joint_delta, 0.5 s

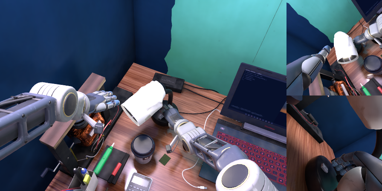R joints 24 74 39 89 -72 -20 -4, 823 20 50, 35 26 -90, 50 77 41, 61, tips 13 4 104, 18 77 105, 3 78 105, -11 76 102. L joints 19 -6 14 131 10 24 -6, 572 137 343, -10 -8 -99, -99 -9 10, 23, tips 46 -87 62, 22 -118 85, 4 -129 86, -15 -122 82. Torso joints 543. Camera 311 -130 952, 52 26 -81, 44 -90 -1

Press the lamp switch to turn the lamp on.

R608416529611418499560501t500498500i500500500m500499500r500501500 L500500500501500499500499t500500500i500499498m500500500r500500500
